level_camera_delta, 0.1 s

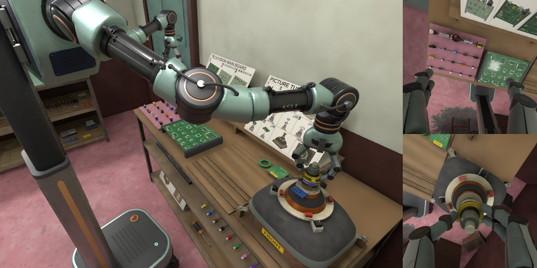R 299 475 493, 1 100 0, 89 0 -46, 41, tips 0 -30 145, 12 27 146, -12 29 146. L -180 400 1333, 0 100 0, 69 0 -72, 126, tips 0 75 145, 12 -74 147, -12 -74 147. Base. Camera 760, -2 56 83, 100 4 0

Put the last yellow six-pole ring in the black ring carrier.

R500509500500500500485t500519495i500485496m500484496 L500500500 B500500500
